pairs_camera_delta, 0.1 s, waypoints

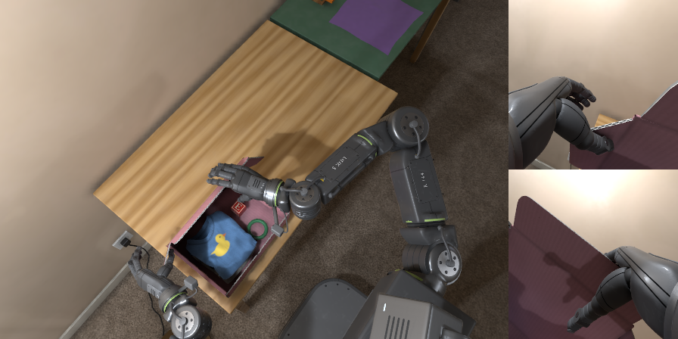R -69 48 880, -62 12 78, -70 -53 -47, 81, tips 13 -11 103, 17 86 105, 3 89 105, -11 90 102, -24 89 85. L -241 200 877, -9 -61 79, 98 7 17, 62, tips 12 -1 104, 18 -75 105, 3 -76 105, -10 -76 102, -23 -78 91. Base. Camera 1116, -4 -40 -92

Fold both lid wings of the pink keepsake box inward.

R: position x=-1 y=+0 z=+2 rotation rx=-0.2 ry=+0.0 rz=+0.0 thumb thumb_x=+0 thumb_y=+0 thumb_z=+0 index index_x=+0 index_y=-1 index_z=+0 middle middle_x=+0 middle_y=+0 middle_z=+0 ring ring_x=+0 ring_y=+0 ring_z=+0 little little_x=-1 little_y=+1 little_z=-1 | L: position x=+0 y=-1 z=+0 grip=-3 thumb thumb_x=+2 thumb_y=-4 thumb_z=+0 index index_x=+0 index_y=-1 index_z=+0 middle middle_x=+0 middle_y=-1 middle_z=+0 ring ring_x=+0 ring_y=+0 ring_z=+0 little little_x=+0 little_y=+1 little_z=+0 | base forward=+0 left=+0 turn_left=+0.0
